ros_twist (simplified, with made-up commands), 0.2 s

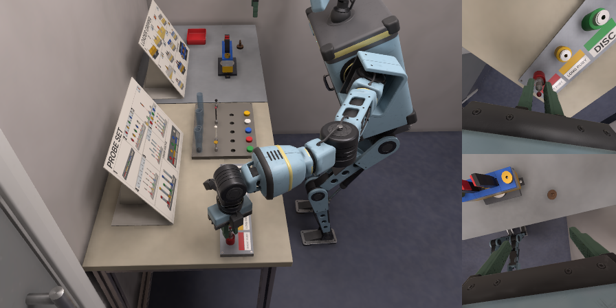R 380 -441 217, 0 0 -100, 0 -100 0, 110. L 510 660 52, 0 1 -100, -88 -47 0, 19. Base. Camera 516 1237 935, -1 -71 -70, -100 2 0

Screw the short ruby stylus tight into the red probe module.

right_twist: {linear: {x: 0.000, y: 0.000, z: 0.000}, angular: {x: 0.00, y: 0.00, z: 0.00}}
right_gripper: {position: 0.110}
left_twist: {linear: {x: 0.002, y: 0.000, z: 0.001}, angular: {x: 0.00, y: 0.00, z: 2.21}}
left_gripper: {position: 0.019}
cmd_vel: {linear: {x: 0.000, y: 0.000}, angular: {z: 0.00}}
